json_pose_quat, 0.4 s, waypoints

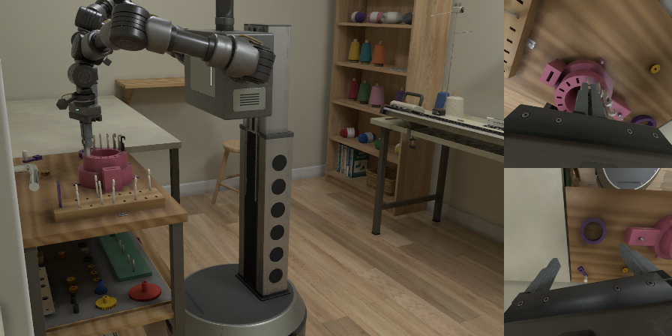R 458 -328 219, 0 0 -100, -24 97 0, 110. L 530 21 139, 0 0 -100, 35 -94 0, 3. Base. Camera 807 1631 531, -45 -85 -29, -88 47 2
{"right": {"position": [0.458, -0.328, 0.219], "rotation": [0.001, -0.118, 0.993, -0.001], "gripper": 0.110}, "left": {"position": [0.530, 0.021, 0.139], "rotation": [0.000, 0.984, 0.179, -0.001], "gripper": 0.003}, "base": [0.000, 0.000, 0.000]}

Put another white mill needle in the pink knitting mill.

{"right": {"position": [0.458, -0.329, 0.219]}, "left": {"position": [0.530, 0.021, 0.136], "rotation": [0.000, 0.983, 0.182, 0.000], "gripper": 0.018}}
